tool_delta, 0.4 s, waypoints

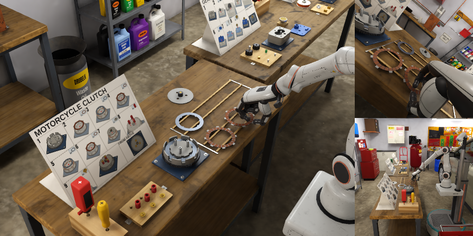R 312 1089 1261, 0 100 0, -84 0 55, 2, tips 24 48 155, 26 83 157, 9 61 92, -13 58 83, -29 54 79. Base. Camera 1108, 0 65 76, 100 0 0

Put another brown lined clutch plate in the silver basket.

R503501459500500500498t502515493i502486493m500500501r500500499l501500501 B500500500
